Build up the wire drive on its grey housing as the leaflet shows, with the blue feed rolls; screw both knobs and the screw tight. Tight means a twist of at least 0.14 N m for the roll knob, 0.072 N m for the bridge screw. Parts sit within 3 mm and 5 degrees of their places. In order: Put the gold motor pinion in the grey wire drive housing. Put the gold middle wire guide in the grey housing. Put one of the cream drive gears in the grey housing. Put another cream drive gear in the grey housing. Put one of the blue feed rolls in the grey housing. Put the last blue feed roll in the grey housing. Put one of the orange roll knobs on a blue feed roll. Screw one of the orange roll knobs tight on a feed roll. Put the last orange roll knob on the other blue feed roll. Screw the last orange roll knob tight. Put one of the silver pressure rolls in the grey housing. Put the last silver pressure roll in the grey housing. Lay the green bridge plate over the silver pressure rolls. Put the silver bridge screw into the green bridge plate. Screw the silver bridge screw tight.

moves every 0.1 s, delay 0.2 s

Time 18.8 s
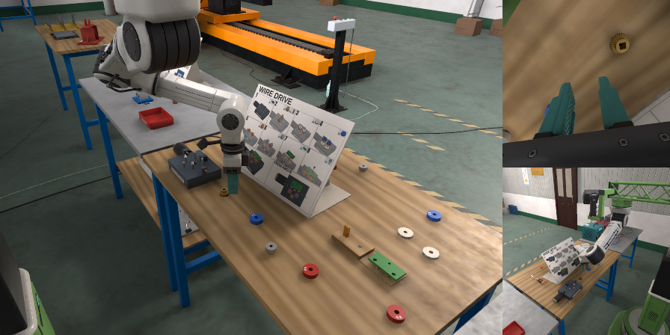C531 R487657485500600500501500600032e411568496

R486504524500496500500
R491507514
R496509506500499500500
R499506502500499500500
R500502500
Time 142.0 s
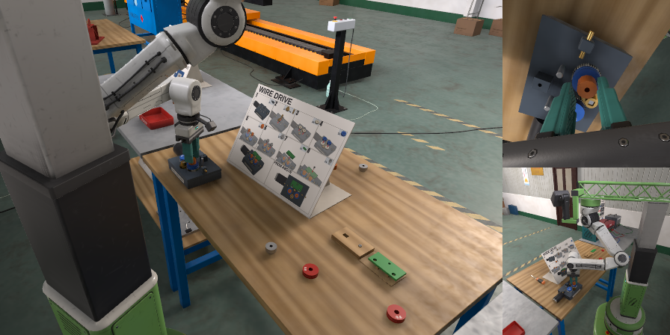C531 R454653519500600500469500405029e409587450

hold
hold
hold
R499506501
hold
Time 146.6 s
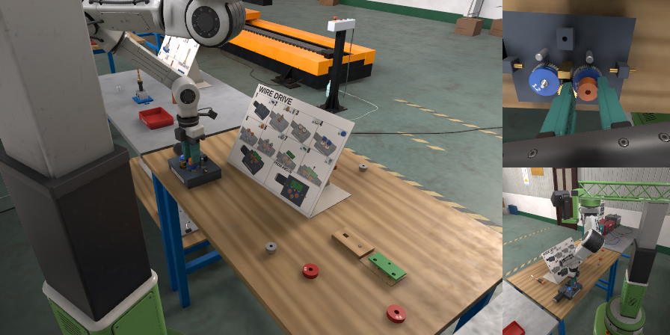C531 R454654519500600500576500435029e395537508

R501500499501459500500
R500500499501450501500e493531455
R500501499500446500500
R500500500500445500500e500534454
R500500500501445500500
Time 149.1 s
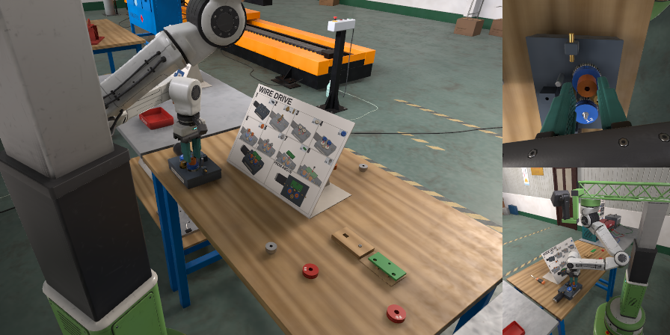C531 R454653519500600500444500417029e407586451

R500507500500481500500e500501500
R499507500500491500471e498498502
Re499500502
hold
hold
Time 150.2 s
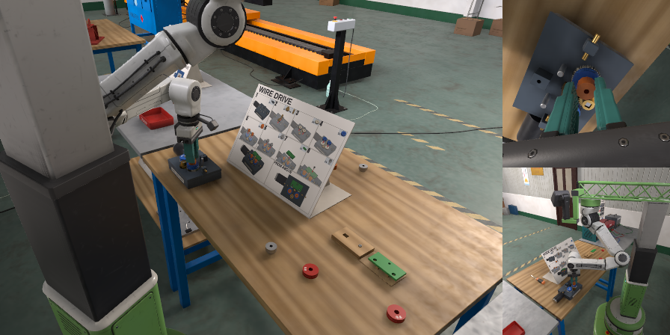C531 R454654519500600501473501404023e408586450

R499507501499543500500
R499507502498552500500
R499507502498555501500
R499507501499556501500
R500505501500556500500
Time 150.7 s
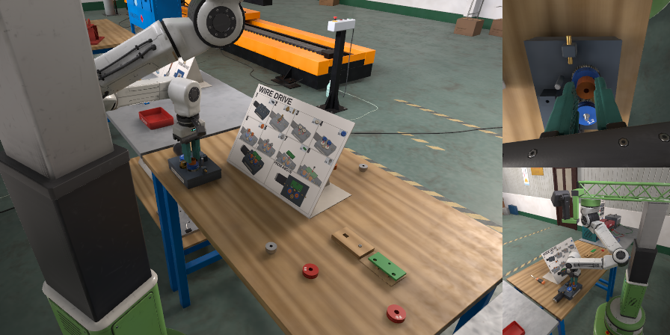C531 R454654519500600500415500447024e397572463

R500505501500556500500
R500504501500556501500
R500504501500556501500
R500504501500556500500
R500504501500556500500e503473543
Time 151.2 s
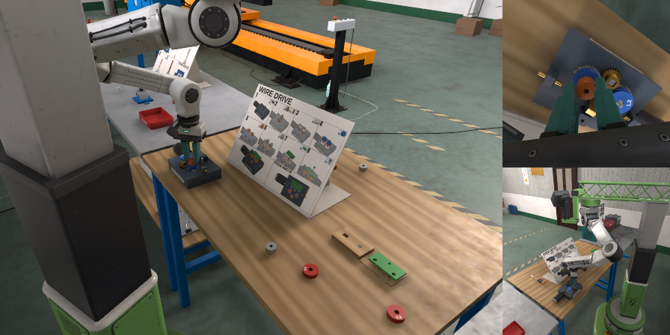C531 R454654519500600500410500544023e391553486

R500504501500556501500e503489524
R500504501500556501500e501499508
R500503501500556500500e501501503
R500503501500556500500e500502500
R500503501500556500500e500502500
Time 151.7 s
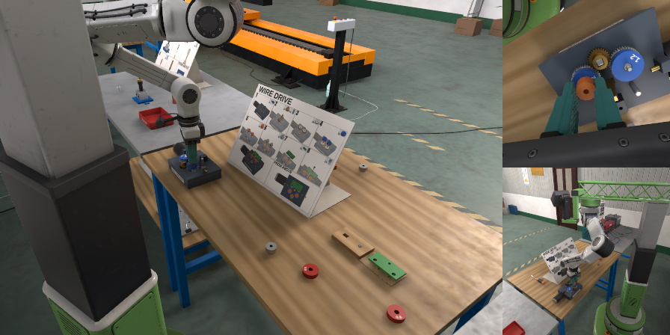C531 R454654519500600500489500599023e392545497

R500503501500556500500e501500504
R500503501500556500500e502502503
R500503501500556500500e500502500
R500503501500556500500e501501503
R500503501500556500500e501499505
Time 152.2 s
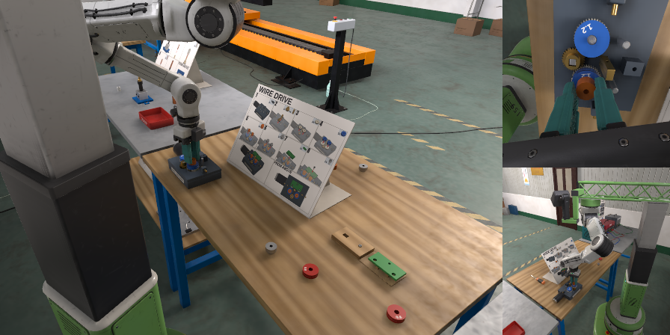C531 R454655519500600500578500562023e392544498

R500503501500556501500e501504501
R500503501500555501500e500504500
R500503501499549500500e502499508
R500503501499542500500
R500503501500535500500e506487525
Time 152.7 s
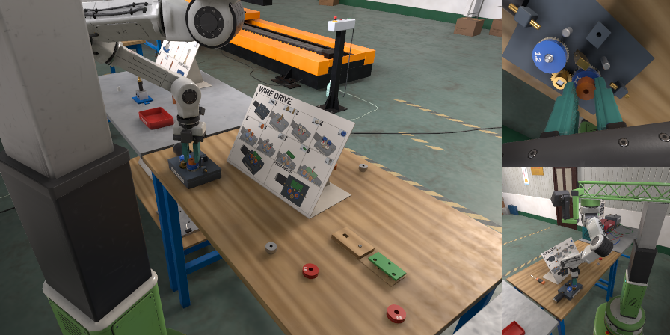C531 R454655519500600500596500472023e392543500

R499502501500529500500
R499502501500522500500
R499502501500517501500
R499501501500510501500
hold
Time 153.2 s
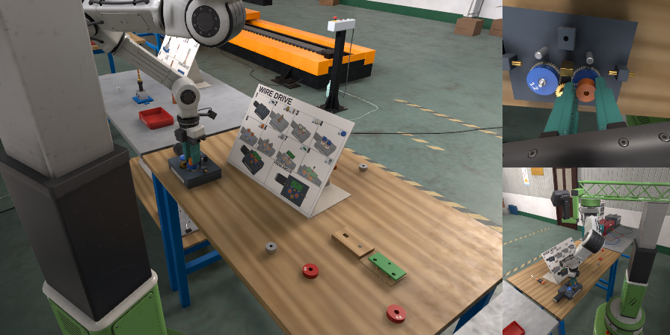C531 R454655519500600500573500432024e396537511

R499501500501502500500
hold
hold
hold
hold
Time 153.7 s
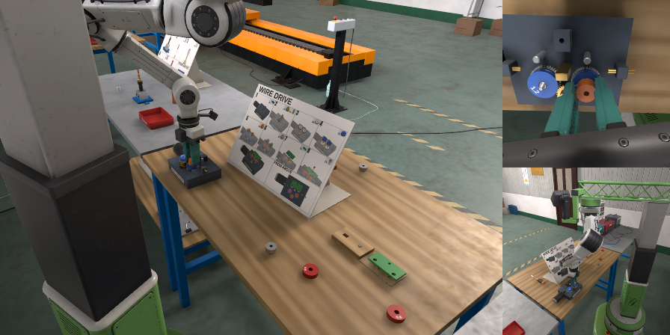C531 R454655519500600500571500430023e396537511

hold
R499501501500501501514
R499501501500501501506
hold
R499501500
R500498499500498500500
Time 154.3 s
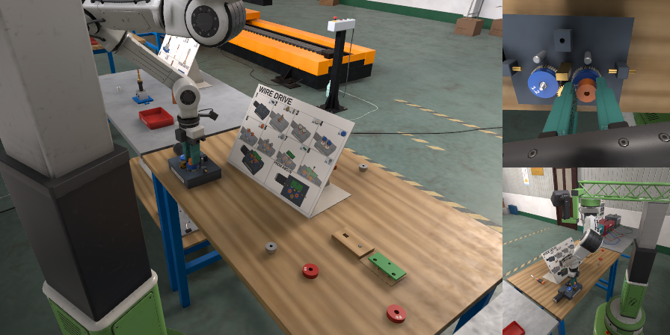C531 R454655519500600500571501429035e396537512

R500493500500493500500
R500492500500483500500e492502481
R500496500500470500500e490513471
R501501500500466500500e491521469
R500506500500474500500
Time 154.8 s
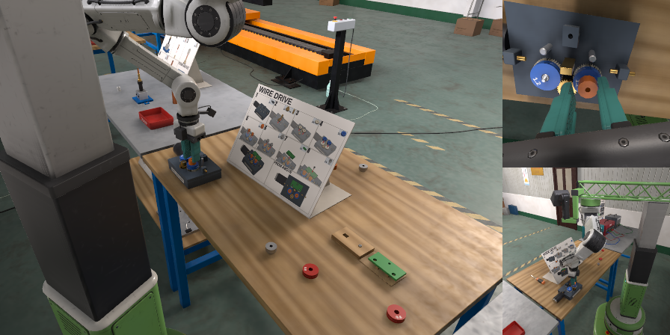C531 R454653519500600500586500449029e394539504

R500507500501485500500
R500505500
R500501500500499500500
hold
R500500500500500500471
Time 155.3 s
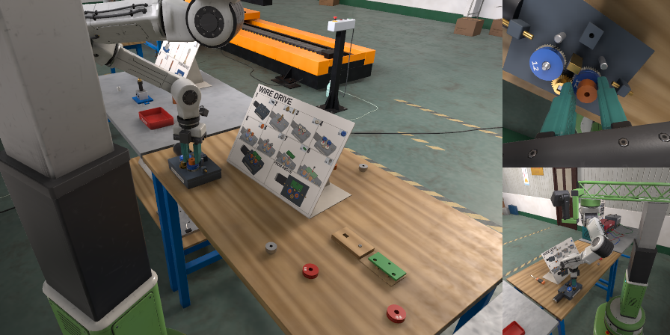C531 R454655519500600500596500474029e392545498

hold
hold
hold
hold
hold
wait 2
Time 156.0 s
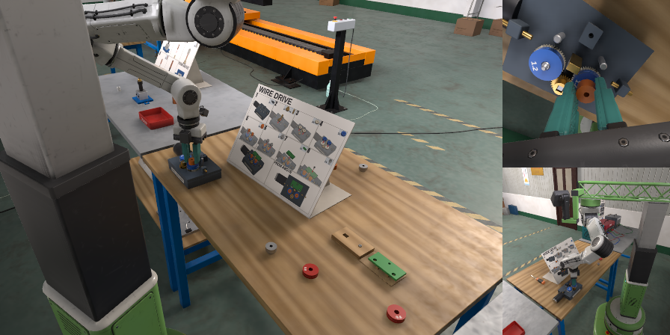C531 R454656519500600500596500474023e392545498

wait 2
R499500500500514500500
R499500500500527500500
R499500500500530501500e507485527
R499499500500526501500
R499499500500521501500
R499499500500517501500
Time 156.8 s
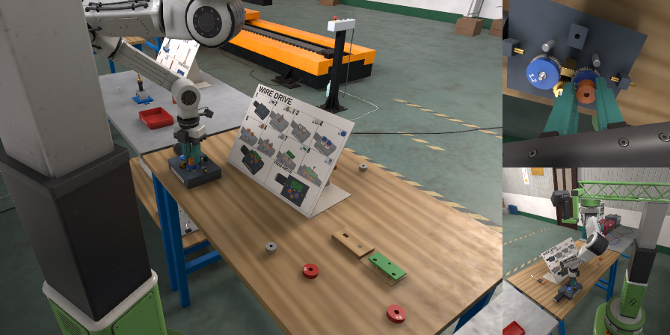C531 R454656519500600500583500444024e395540507

R498499500500510501500
Re501498502
hold
hold
R499499500500501500514
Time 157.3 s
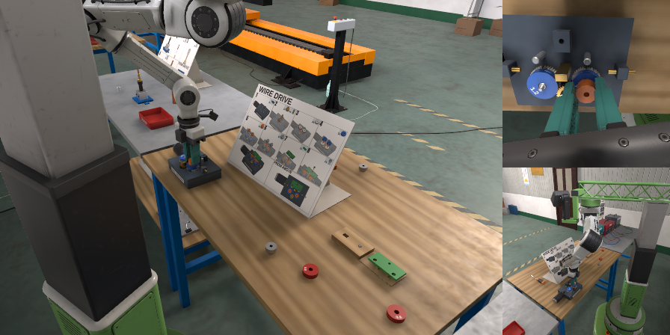C531 R454656519500600500571500429023e396538512

R499499500500501500506
hold
hold
R500500500
hold
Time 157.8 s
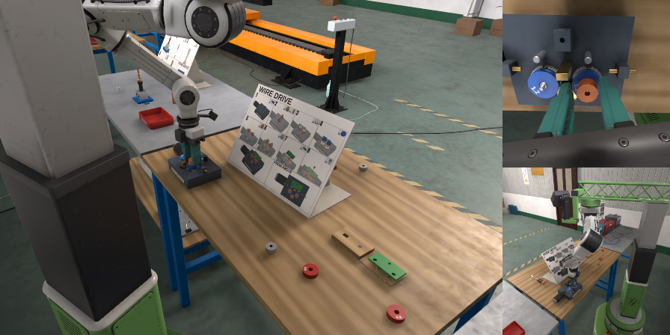C531 R454655519500600500570500429030e396537512

R500498500500497500500
R500493500500491500500
R500492500500481500500e493504480
R500496500500469500500e490514470
R500501499500467500500e492520470
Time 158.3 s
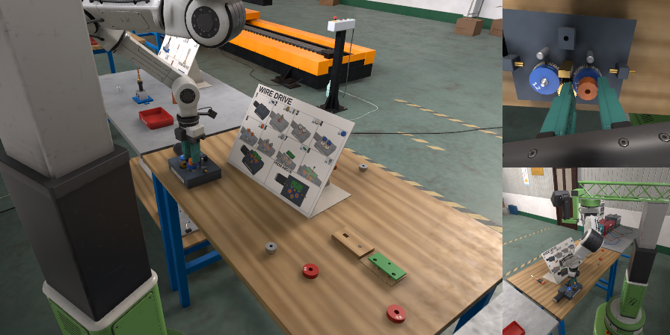C531 R454653519500600500580500440029e395537508

R500506500500476500500
R500507500500486500500
R500505500
hold
hold
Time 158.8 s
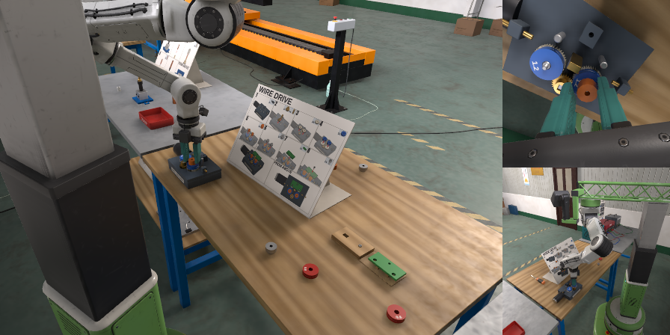C531 R454656519500600500596500474029e392545498

R500499500500500500471
hold
hold
hold
hold
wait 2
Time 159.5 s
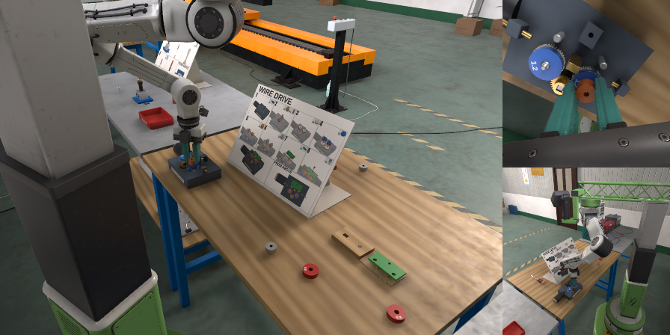C531 R454655519500600500596500474023e392545498

hold
R499500500500514501500
R499500500500527501500e506488523
R499500500500530500500
R499500500500526500500
R499500500500521501500
R499499500500517501500
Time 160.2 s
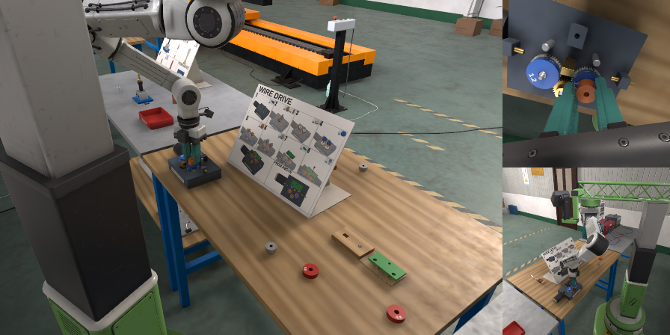C531 R454656519500600500585500448024e394541505

R499499500500510500500
hold
hold
R499499501500501501515
R499499501500501501506
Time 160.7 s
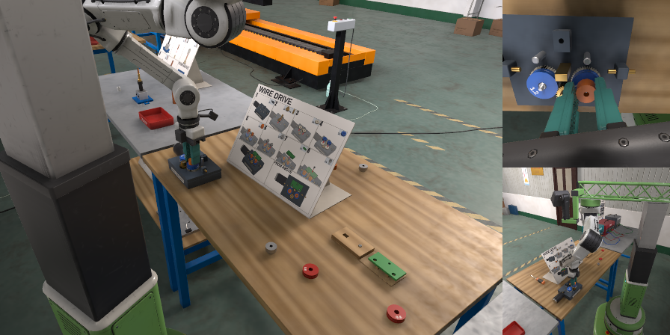C531 R454656519500600500571500429023e397537512

hold
hold
hold
R500500499
hold
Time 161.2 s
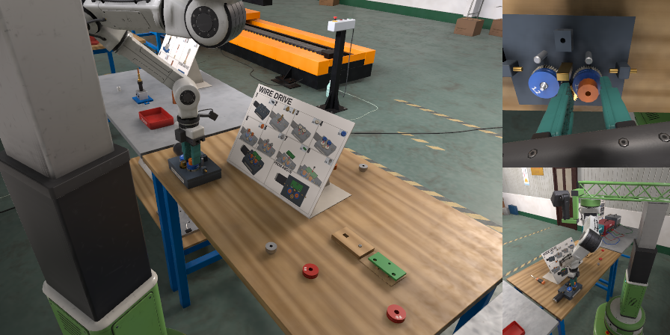C531 R454655519500600500570500429038e397537513

hold
hold
hold
R500494500500500500511e498496497
R502487500e499491497
R507480500500497500500e499489497
